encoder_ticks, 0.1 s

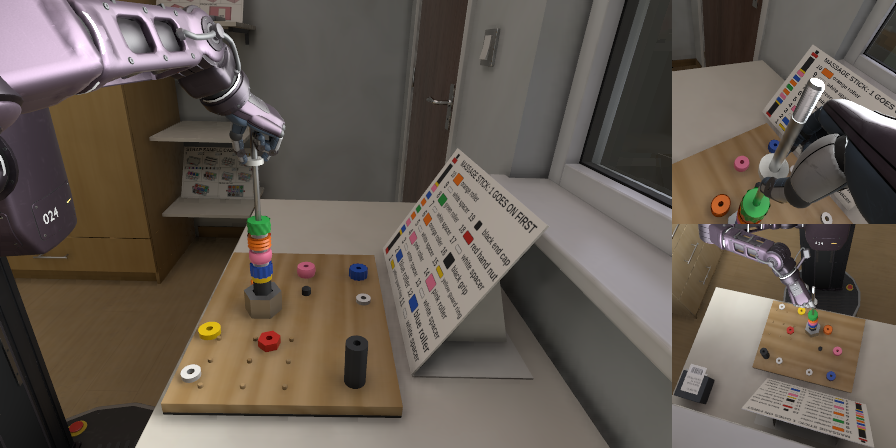R joints 127 49 -104 121 99 -52 63, 435 -38 312, -13 37 -92, 94 34 0, 12, tips 13 21 105, 13 56 105, 6 36 56, -8 35 50, -18 33 46. Torso joints 535. Base. Camera 450 -653 472, 17 90 -41, 98 -17 2
3491,2610,866,3422,3174,1459,2764,12,13,21,105,13,56,105,6,36,56,-8,35,50,-18,33,46,535,0,0,2048

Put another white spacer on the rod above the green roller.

3430,2622,815,3479,3039,1522,2835,0,13,27,104,13,51,104,5,36,56,-8,35,50,-18,33,46,536,0,0,2048
